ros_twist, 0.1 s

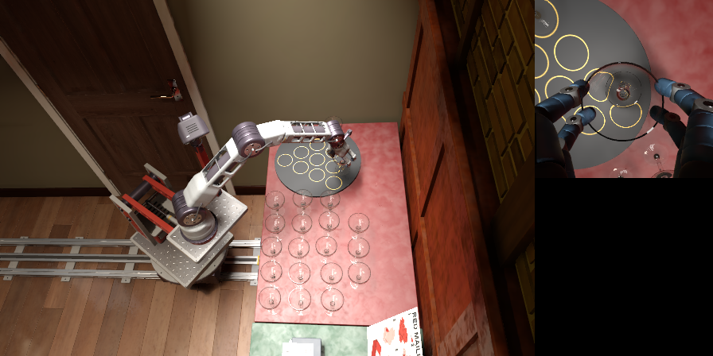R 643 646 144, 1 25 -97, 100 -5 0, 74, tips 19 -47 146, 18 43 147, -18 40 147, -18 -44 147. Base. Camera 1355 -383 1852, -45 36 -82, 76 64 -13

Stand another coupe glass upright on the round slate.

twist: {linear: {x: -0.175, y: 0.130, z: -0.002}, angular: {x: 0.05, y: -0.08, z: 0.31}}
gripper: {position: 0.059}
thumb: {thumb_x: 0.000, thumb_y: 0.000, thumb_z: 0.000}
index: {index_x: 0.000, index_y: 0.000, index_z: 0.000}
middle: {middle_x: 0.000, middle_y: 0.000, middle_z: 0.000}
ring: {ring_x: 0.000, ring_y: 0.000, ring_z: 0.000}
cmd_vel: {linear: {x: 0.000, y: 0.000}, angular: {z: 0.00}}
